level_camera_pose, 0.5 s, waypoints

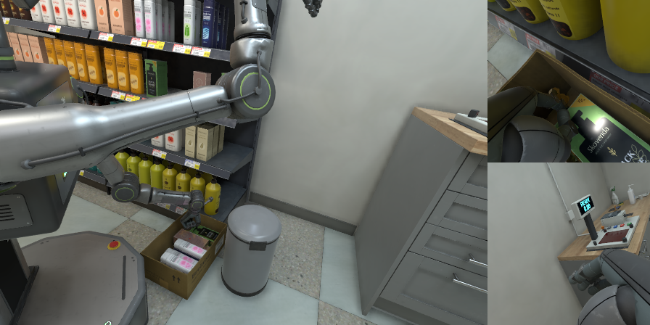R 110 -143 762, 13 52 84, 99 -8 -11, 114, tips 18 -13 147, 25 124 148, 5 125 149, -15 125 145, -33 123 122. L -140 941 971, 34 91 -24, 68 -42 -60, 0, tips 39 -93 112, 34 -132 144, 6 -48 76, -12 -45 70, -26 -45 65. Camera 1045, 6 44 90, 99 -13 0
R527464441513552584599492489114t500500500i500500500m500500500r500500500l500500500 L465735493534591476568458440000t500500500i500500500m500500500r500500500l500500500

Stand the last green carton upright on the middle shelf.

L469735491534591476568458440000i501504501
